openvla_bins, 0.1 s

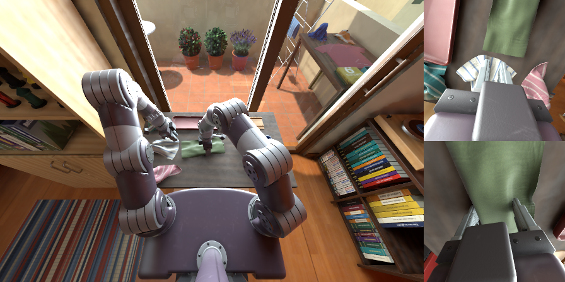R -28 47 865, 0 55 84, -14 -83 54, 70. L -208 -22 796, 24 45 86, 13 86 -49, 20. Base. Head 0 57. Camera 769, 0 -54 -84

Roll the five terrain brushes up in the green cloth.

128 128 128 128 128 128 182 128 128 128 128 128 128 55 128 128 128 128 128
